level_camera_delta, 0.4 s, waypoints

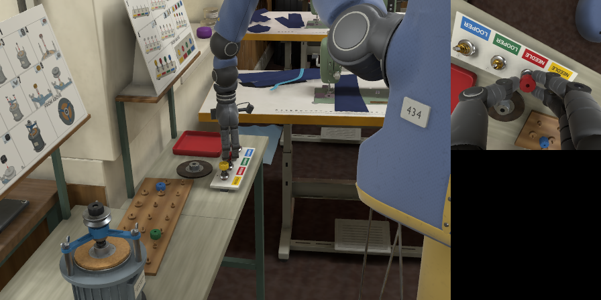R -24 856 1731, 0 100 0, 16 0 -99, 17, tips 0 -20 176, 15 19 178, -15 20 177. Base. Camera 936, -2 44 90, 100 4 0

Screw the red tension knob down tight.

R502500500500591500486t500523490i500483494m500484494 B500500500
